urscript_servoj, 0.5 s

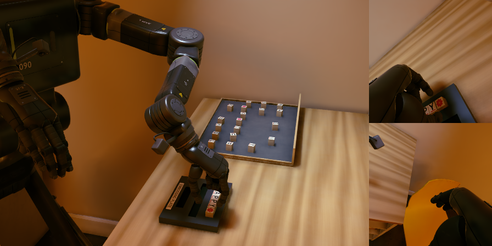R joints 81 68 -66 131 -116 86 -119, 413 -252 244, 0 0 -100, 100 0 0, 96, tips 15 -12 123, 21 106 124, 4 106 125, -13 107 122, -28 104 102. L joints 80 14 -98 79 43 -78 96, 576 49 54, 0 1 -100, -93 -36 0, 18, tips 15 -23 124, 15 -70 125, 7 -43 67, -10 -40 59, -22 -41 54. Torso joints 307. Base. Camera 1027 -663 619, -54 74 -41, 81 59 0
servoj([1.4113, 1.1802, -1.1460, 2.2929, -2.0291, 1.4974, -2.0786]) # right
rq_move(0) # right
set_thumb([0.015, -0.012, 0.123]) # right
set_index([0.021, 0.106, 0.124]) # right
set_middle([0.004, 0.106, 0.125]) # right
set_ring([-0.013, 0.107, 0.122]) # right
set_little([-0.028, 0.104, 0.102]) # right
servoj([1.4003, 0.2524, -1.7127, 1.3728, 0.7498, -1.3683, 1.6687]) # left
rq_move(206) # left
set_thumb([0.015, -0.023, 0.124]) # left
set_index([0.015, -0.070, 0.125]) # left
set_middle([0.007, -0.043, 0.067]) # left
set_ring([-0.010, -0.040, 0.059]) # left
set_little([-0.022, -0.041, 0.054]) # left
set_torso([0.307])
set_base([0.000, 0.000, 0.0000])

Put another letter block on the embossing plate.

servoj([1.4093, 1.1810, -1.1471, 2.2929, -2.0312, 1.4956, -2.0785]) # right
servoj([1.4385, 0.5467, -1.7177, 1.7304, 0.7394, -1.4026, 1.6812]) # left
rq_move(201) # left
set_thumb([0.015, -0.022, 0.124]) # left
set_index([0.015, -0.072, 0.125]) # left
set_middle([0.007, -0.043, 0.073]) # left
set_ring([-0.010, -0.040, 0.064]) # left
set_little([-0.021, -0.039, 0.060]) # left
set_base([0.000, 0.000, -0.0002])
